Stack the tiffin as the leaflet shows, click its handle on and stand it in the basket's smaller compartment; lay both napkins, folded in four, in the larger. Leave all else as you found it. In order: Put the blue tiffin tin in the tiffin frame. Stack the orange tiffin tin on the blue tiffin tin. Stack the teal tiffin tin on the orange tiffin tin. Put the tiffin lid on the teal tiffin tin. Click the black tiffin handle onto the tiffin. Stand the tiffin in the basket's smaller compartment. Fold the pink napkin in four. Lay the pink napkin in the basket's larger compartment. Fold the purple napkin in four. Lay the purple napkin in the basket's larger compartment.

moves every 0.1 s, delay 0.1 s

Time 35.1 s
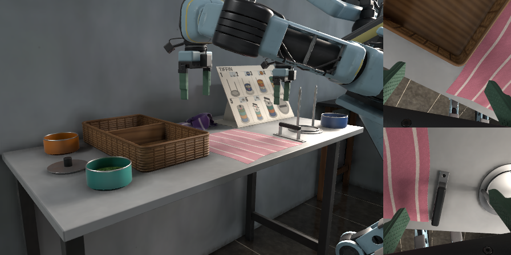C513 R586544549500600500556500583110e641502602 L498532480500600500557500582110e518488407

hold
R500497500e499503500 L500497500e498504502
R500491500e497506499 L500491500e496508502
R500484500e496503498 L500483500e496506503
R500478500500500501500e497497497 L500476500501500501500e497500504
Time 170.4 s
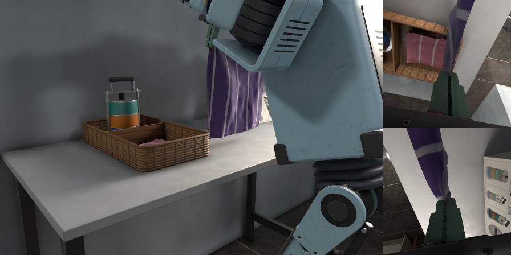C513 R564500546508599507437500577002e626457579 L511495503482597484564499423002e465443459

hold
hold
hold
hold
R497504504 L497504504e502496499
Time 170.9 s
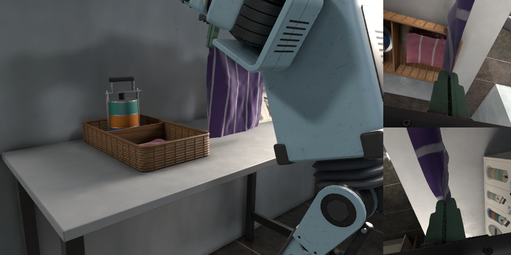C513 R564500546508599507437500577002e626457579 L511495503482597484564499423002e465443459

R493509508 L494509509e503494499
R487517515 L488517515e501501503
R481523521 L482523521
R477528525 L478528526
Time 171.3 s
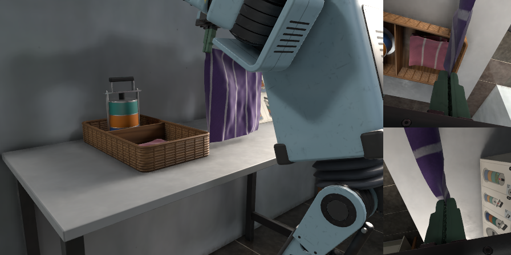C513 R560505551508599507437500577002e625459580 L507500507481597484564499423002e465442459

R476529528e490513503 L476529529
R476530530 L475529530
R476530530 L475530530e500519513
R475534529 L475533530e501519513
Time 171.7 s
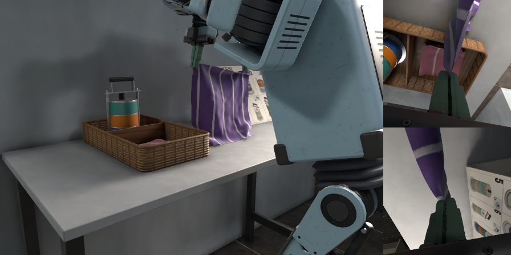C513 R550517563508599506437501577002e620466582 L497513520482597484564499423002e464451465

R475537529 L475536530e502523515
R476540529 L475540530501500500500e503525516
R476539529 L476539529e505526516
R478540526 L477539527e505531516
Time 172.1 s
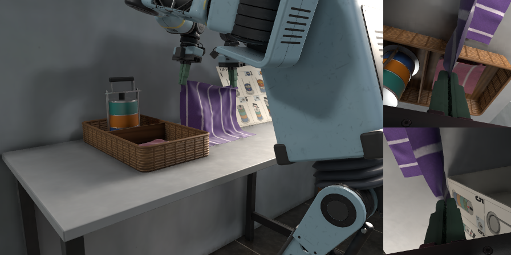C513 R540533576508599506437501578002e613474582 L487529533482597484564499423002e465460472

R480537523 L480537524
R489531512 L489532513
R499522501 L500522501
R511515487 L512515487
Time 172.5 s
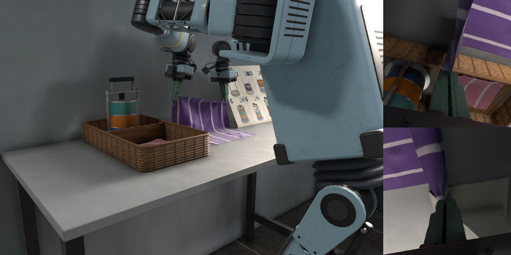C513 R534549584508599507437500578002e606483581 L481545540481597484564500423002e468473477

R520512476 L520512476
R524510471e518501504 L524510472e491498489
R524509472 L524509472e493497491
R518506478 L518507478
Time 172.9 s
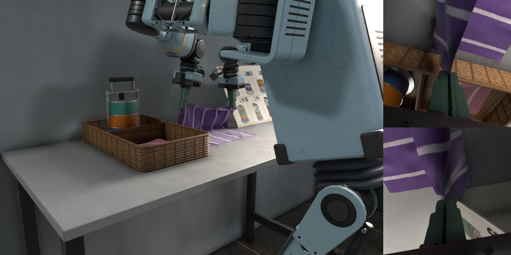C513 R541553574507599507437499578002e611484582 L488549531481597485563500423002e465473474

R512505485 L512505486
R506503493 L506503493
hold
hold
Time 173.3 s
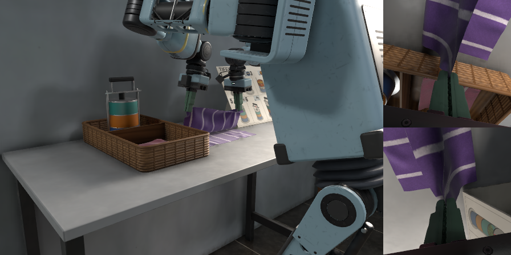C513 R546555568508599507437500578002e615485582 L493550525481597485564500423002e463473472

hold
hold
hold
hold
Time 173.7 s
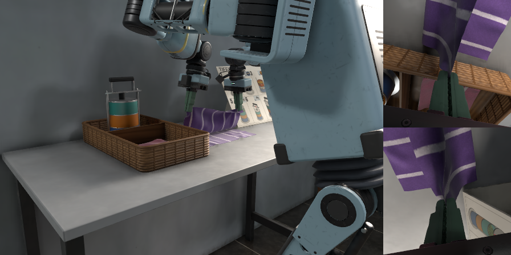C513 R546555568508599507437500578002e615485582 L493550525482597485564500423002e463473472

hold
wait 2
R501503498498500499500 L502505497503501502500
R502507496495500497500 L505511494506502504500
R504513493491500496500 L509520490510502506500
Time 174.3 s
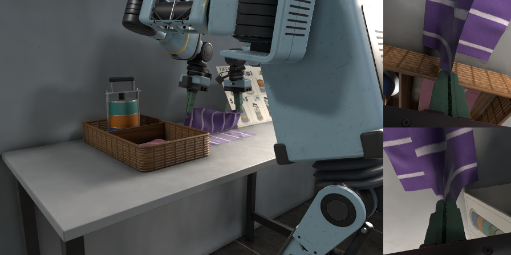C513 R546556568509600504437502578002e615485582 L494552524480597488563503422002e463473472

R506517491488500495500 L512527486514503507500
R508519490486500494500 L514530484516504508500
R507519489486500494500 L514529484516504508500
R506518488488500495500 L514527483513503507500
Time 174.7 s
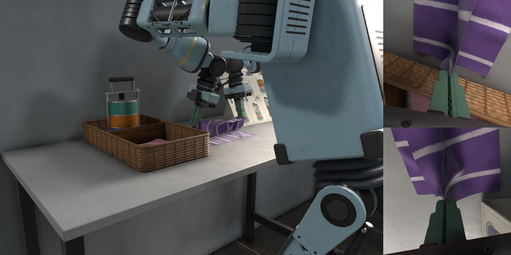C513 R549563564516598486438521575002e614490582 L499563518469595509558526422002e461477470

R504516488491501496500 L511524483510502506500e503516505
R502513488495500497500 L507521483507501504500e503514503
R500512487497500498528 L505517483504501503528
R499507490498500499500 L503511486502501502500
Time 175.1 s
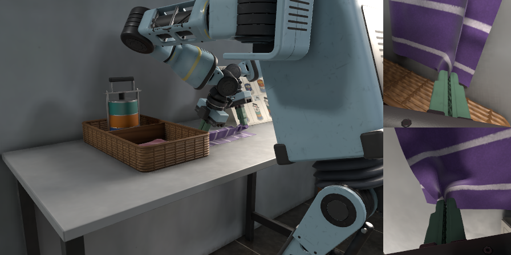C513 R550570558521594475439533572002e611496580 L503574510463590523553541426008e462485471

R500504494 L504508488501500501500
R500498498 L504503492
R500495499 L505499493
R500490500501500501500 L506493492499500499500
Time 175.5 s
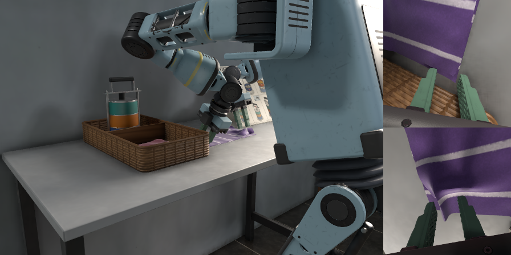C513 R550570556522594474440534572030e611497580 L505575506462589524553542426030e462488471

R500485501503500502510 L506486491497500497510
R501481503505500504500e509485504 L502477494494499494500
R502478505507500507500 L497470498491498490500
R502476507509500508500 L488468507490498487500
